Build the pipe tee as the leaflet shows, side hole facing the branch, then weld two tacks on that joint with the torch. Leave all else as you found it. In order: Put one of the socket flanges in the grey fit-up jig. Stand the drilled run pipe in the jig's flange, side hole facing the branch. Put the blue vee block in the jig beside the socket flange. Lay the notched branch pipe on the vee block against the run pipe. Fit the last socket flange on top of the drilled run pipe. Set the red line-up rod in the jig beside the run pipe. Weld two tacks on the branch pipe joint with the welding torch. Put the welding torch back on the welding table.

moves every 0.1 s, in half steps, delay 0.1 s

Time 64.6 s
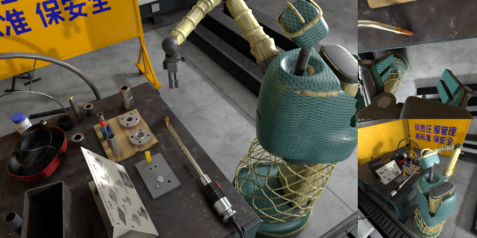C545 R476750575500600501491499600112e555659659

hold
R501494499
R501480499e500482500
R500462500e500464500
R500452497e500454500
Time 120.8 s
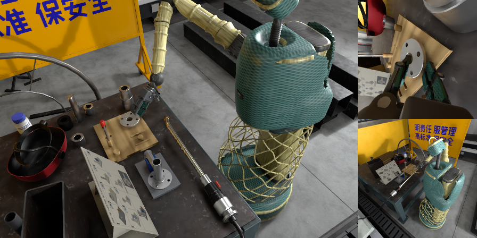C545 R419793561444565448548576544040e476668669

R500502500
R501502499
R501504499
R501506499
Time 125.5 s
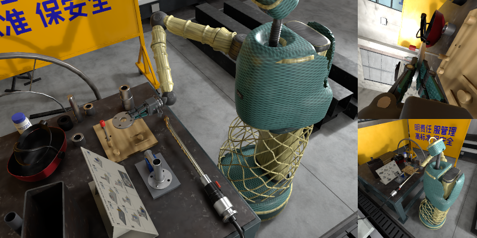C545 R422764520416501446501600500010e456698652

R530480395497498505500
R535482399
R542480403
R551478406e477510397
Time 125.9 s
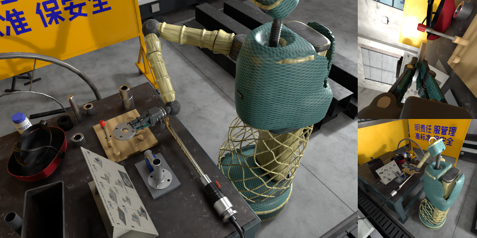C545 R428761497416499446499600500010e447698627

R563480411
R570484419
R574486423
R579488426
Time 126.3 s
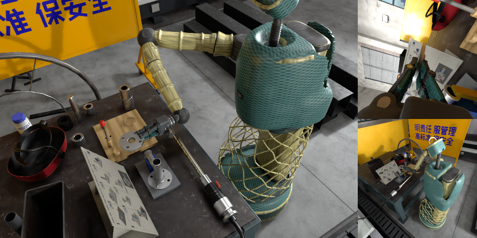C545 R440758478416499446499600500010e443699605

R583490431
R584492432e504530397
R579498438e508530401
R568506444e511528410
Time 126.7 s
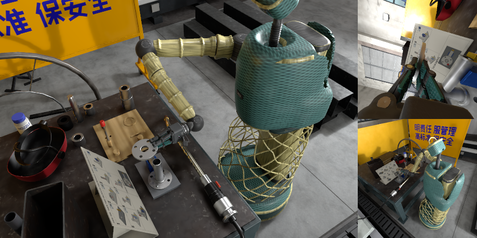C545 R458756463416499446499600500010e443703582

R548514460
R522524483
R506520497
hold
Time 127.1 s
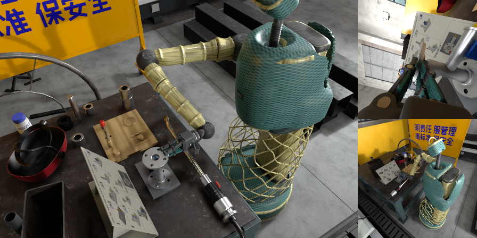C545 R469760454416499445499600500010e445709568

hold
hold
hold
R499496501497500505500
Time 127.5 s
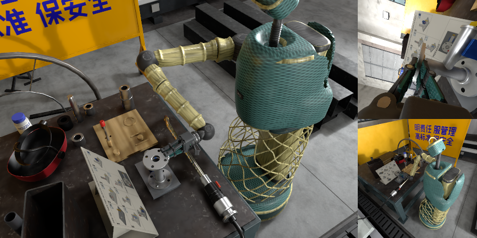C545 R469761454416499445499600500010e445710568

hold
R501496501
hold
hold
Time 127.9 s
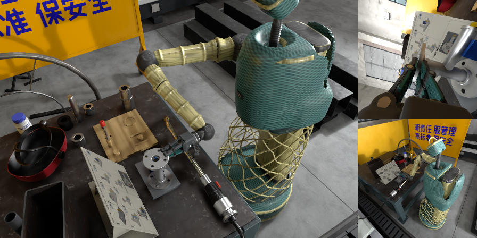C545 R469761455417498445498600499010e445710568

hold
R500496500496500504500
R503496497
R504498496494502503500
R503500497
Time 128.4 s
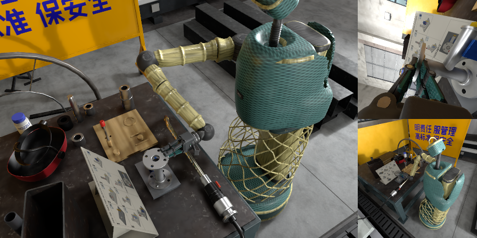C545 R469761454417497445498600498010e445710567

R501504499
R503504500
R503506500
R501506499
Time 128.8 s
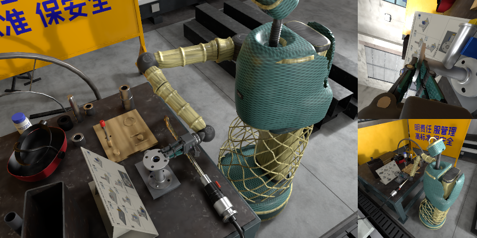C545 R469763454416497446498600497010e445712566

R500506500
R501506501
R501506501
R501504499
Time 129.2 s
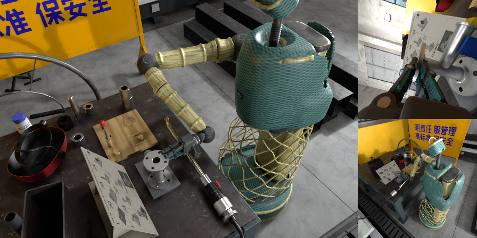C545 R469765454416497446498600497010e445713566

R501504499
hold
hold
R500498500497500503500
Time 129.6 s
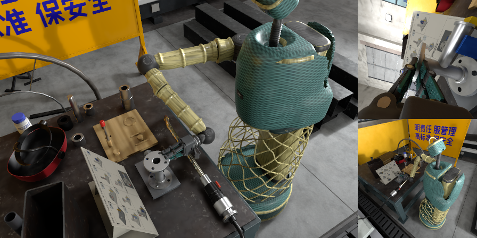C545 R469766454416496446497600496010e445714565

hold
hold
hold
hold
hold
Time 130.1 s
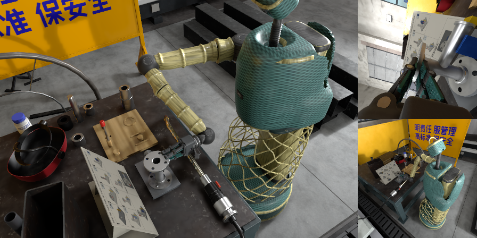C545 R469766454416495446497600496010e445714565

hold
hold
R500496500497500503517
R500500500500500500500
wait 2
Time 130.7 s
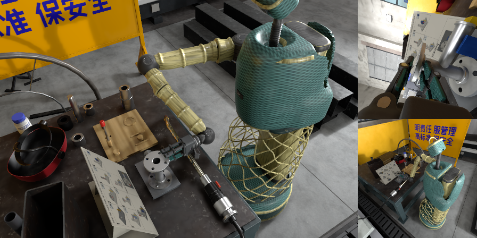C545 R469766454416495446497600496027e445714565

hold
R515500505501500499500
R533502513503500497505
R547490520
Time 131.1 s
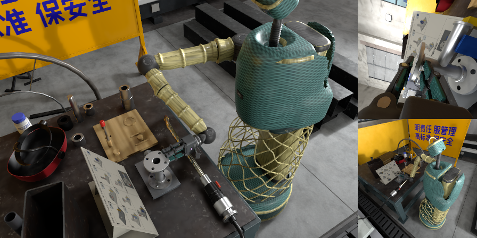C545 R471766455416496446498600497027e445714565

R553468520500500500516
R532440512501500499500
R496418498503500495500
R455418492508500488500
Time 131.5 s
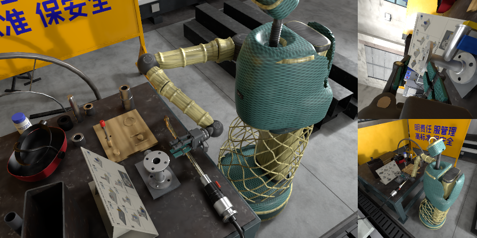C545 R479757458416498446499600498044e445712563

R424434490511500479500
R406452491514500474500e492454587
R397464493517500471500e495460588
R397472499519500470500e498462585
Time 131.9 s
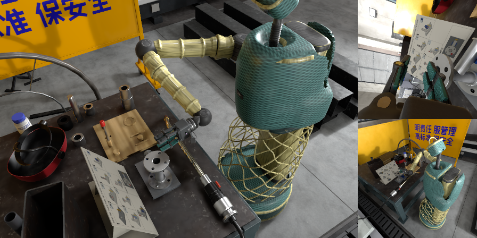C545 R462744456417517447515599507044e444699578

R400476509517500468500
R407480519519500467500
R413484529519500467500
R423490537519500467500
